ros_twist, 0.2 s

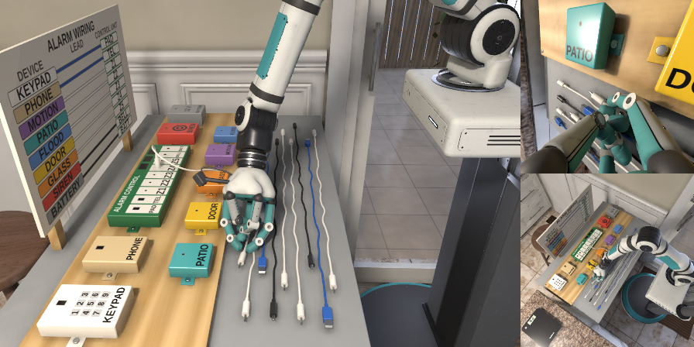R 538 273 857, 9 61 -79, -67 -55 -50, 19, tips 0 32 90, 11 -1 145, -1 -7 126, -8 11 147, 17 5 106. Base. Camera 471 915 1377, 4 -87 -49, -100 -4 -1

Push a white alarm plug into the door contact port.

twist: {linear: {x: 0.000, y: 0.000, z: 0.000}, angular: {x: 0.00, y: 0.00, z: 0.00}}
gripper: {position: 0.021}
thumb: {thumb_x: 0.000, thumb_y: 0.000, thumb_z: 0.000}
index: {index_x: -0.063, index_y: 0.004, index_z: -0.036}
middle: {middle_x: 0.000, middle_y: 0.000, middle_z: 0.000}
ring: {ring_x: 0.038, ring_y: -0.069, ring_z: -0.030}
little: {little_x: 0.000, little_y: 0.000, little_z: 0.000}
cmd_vel: {linear: {x: 0.000, y: 0.000}, angular: {z: 0.00}}
